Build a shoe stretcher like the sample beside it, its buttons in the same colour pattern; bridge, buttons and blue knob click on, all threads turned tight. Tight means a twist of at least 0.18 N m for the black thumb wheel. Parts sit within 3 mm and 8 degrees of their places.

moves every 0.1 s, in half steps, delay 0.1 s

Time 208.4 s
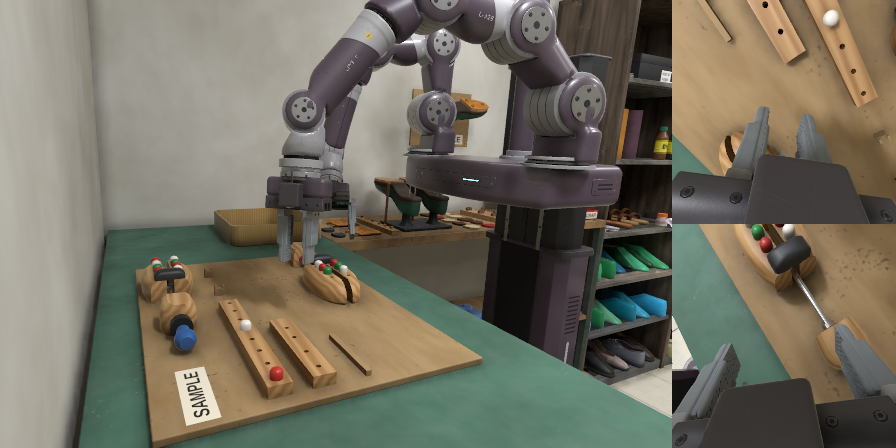C511 R497556490503577436400500495094e521448531 L485551419498599489404501529030e536446436

L435528407497574503500
L442546420496570504500
L462550448496548504500
L482542476497526503500
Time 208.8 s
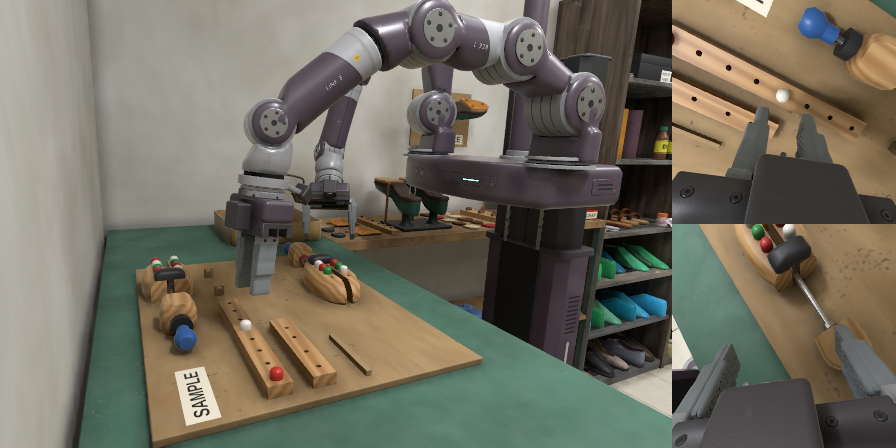C511 R497556490503577436400500495094e522448531 L470558397490599492436500577030e531461424

L497524494
L501508501
hold
L501500501
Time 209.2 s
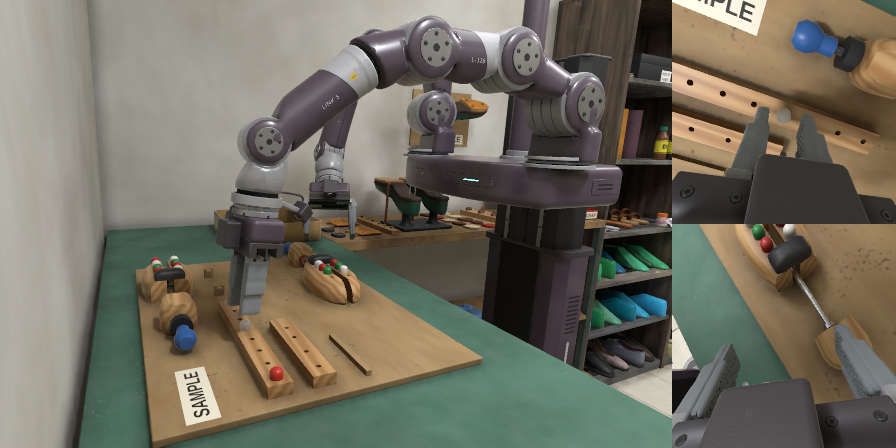C511 R497556490503577436400500495094e522448531 L469562396489599492442500581030e530468422

hold
hold
L500520500
L500538500
L500534500
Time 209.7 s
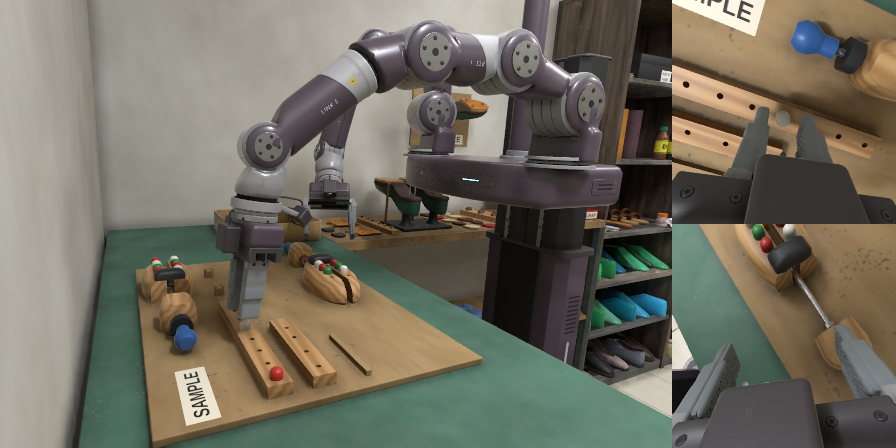C511 R497556490503577436400500495094e521448531 L468566396489599492442501581030e530470422

L500512500501500501470
L501502501
L503498500
hold
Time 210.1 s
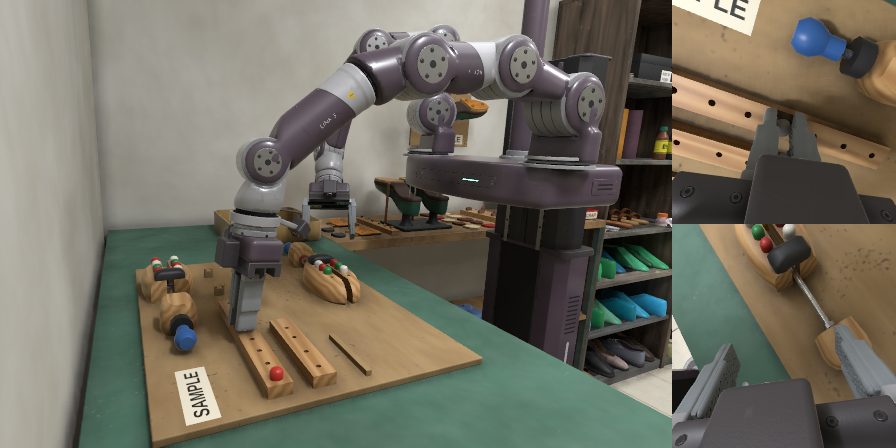C511 R497556490503577436400500495094e521448531 L468569396489599492442500581015e529474422

hold
L501486501
L506474506500498500500
L523460528500476500500
